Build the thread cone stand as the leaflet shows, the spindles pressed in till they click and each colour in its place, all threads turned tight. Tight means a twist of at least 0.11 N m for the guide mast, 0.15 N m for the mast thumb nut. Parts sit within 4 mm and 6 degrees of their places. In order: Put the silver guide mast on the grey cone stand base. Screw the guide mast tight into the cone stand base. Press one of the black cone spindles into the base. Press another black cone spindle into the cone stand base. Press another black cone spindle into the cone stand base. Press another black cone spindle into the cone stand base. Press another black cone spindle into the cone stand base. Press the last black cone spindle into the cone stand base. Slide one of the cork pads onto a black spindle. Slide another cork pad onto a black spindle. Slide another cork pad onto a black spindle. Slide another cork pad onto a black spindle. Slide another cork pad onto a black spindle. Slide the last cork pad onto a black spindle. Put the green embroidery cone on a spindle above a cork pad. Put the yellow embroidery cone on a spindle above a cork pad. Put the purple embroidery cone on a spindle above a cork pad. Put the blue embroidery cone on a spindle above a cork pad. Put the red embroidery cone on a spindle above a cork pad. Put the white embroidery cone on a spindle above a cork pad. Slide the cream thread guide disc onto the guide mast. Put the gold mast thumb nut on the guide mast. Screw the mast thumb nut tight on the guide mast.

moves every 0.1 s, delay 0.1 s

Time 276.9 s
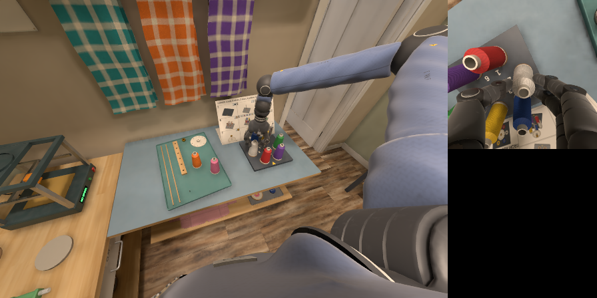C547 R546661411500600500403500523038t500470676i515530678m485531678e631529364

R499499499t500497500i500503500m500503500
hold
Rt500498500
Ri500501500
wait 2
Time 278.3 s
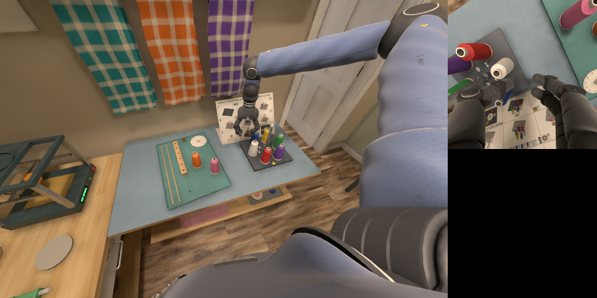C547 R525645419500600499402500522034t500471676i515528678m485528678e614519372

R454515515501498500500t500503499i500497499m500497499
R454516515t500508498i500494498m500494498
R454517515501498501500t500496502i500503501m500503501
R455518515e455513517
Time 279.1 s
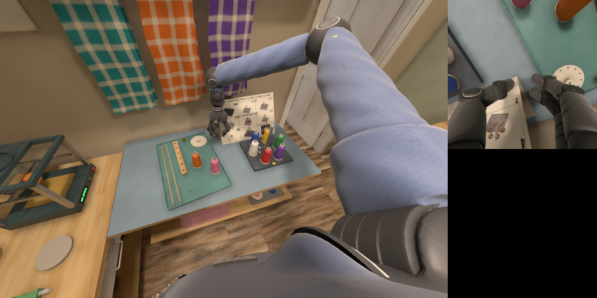C547 R486662434501600499402501518031t500473676i515526678m485526678e572529388

R454518515e451519508
R455518515501499500500e447518506
R455518515501499500500e447521504
R455516515502498501500e450520501
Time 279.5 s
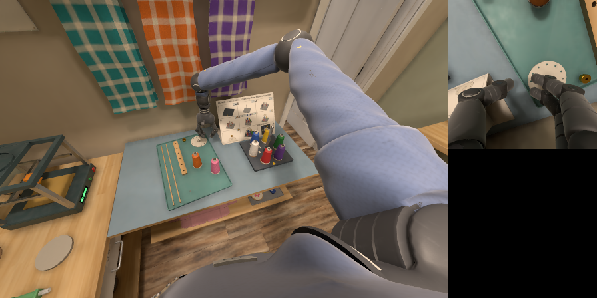C547 R466671441501600498401501516031t500472676i515526678m485526678e550536390

R463514512
R473509509
R486504505
hold
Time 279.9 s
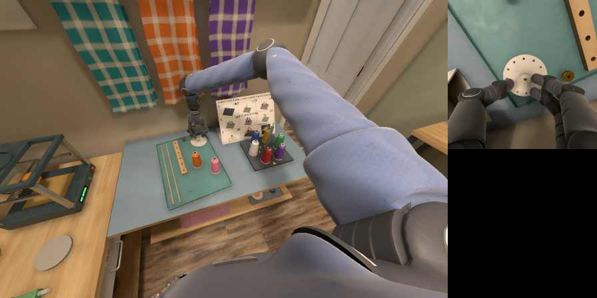C547 R454675445500600499401500514031t500472676i515526678m485526678e537541390

hold
hold
hold
hold
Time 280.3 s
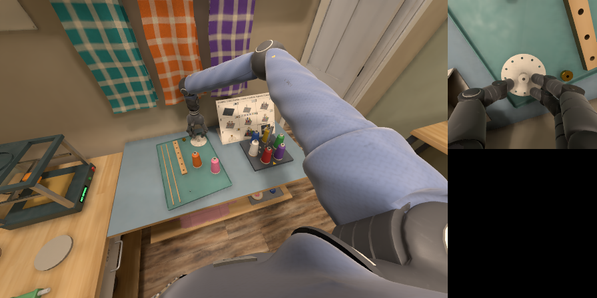C547 R454675446500600500401500514031t500472676i515526678m485526678e537541390

hold
hold
hold
hold
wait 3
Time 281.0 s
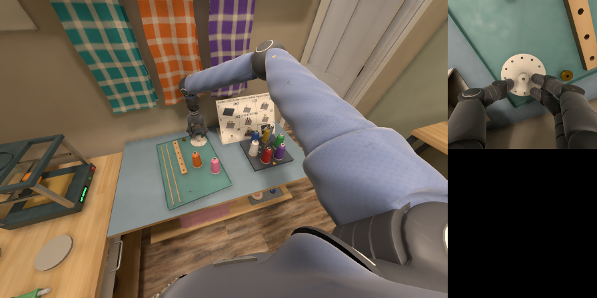C547 R454675446500600500401500514031t500472676i515526678m485526678e537541390

R500509498
R500518498
R500519498
R499514499
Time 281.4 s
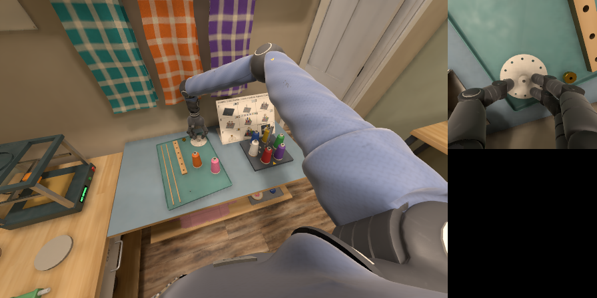C547 R454680445500600500401500514031t500472676i515526678m485526678e536545390

hold
R500500498
R500498498t500504500i500496500m500497500
Rm500496500
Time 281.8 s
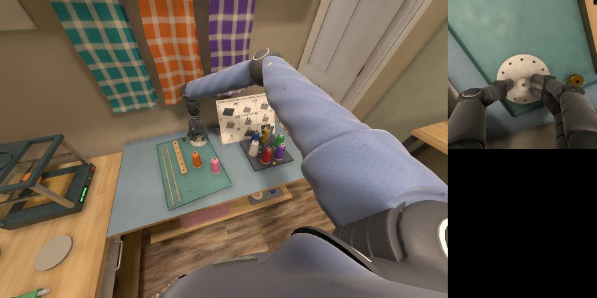C547 R454683445500600500401500514030t500473676i515526678m485526678e536546390

Rt500504500i500496500m500496500
Rt500504500i500496500m500496500
Rt500504500i500496500m500496500
Rt500504500i500496500m500496500
